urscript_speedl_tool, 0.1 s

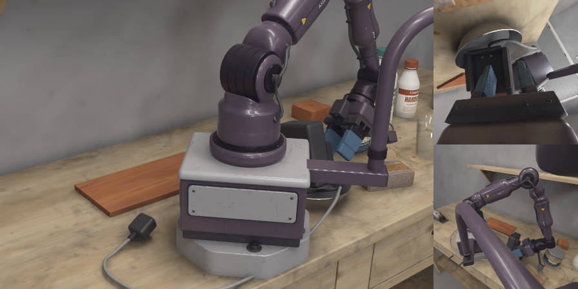R 254 567 1263, -45 68 -58, 54 -31 -78, 42. Camera 659, 1 41 91, 100 -3 0

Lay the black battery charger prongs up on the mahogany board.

speedl(in_tool([0.005, 0.005, 0.026, 0.00, 0.00, 0.00]), a=5)
rq_move(141)
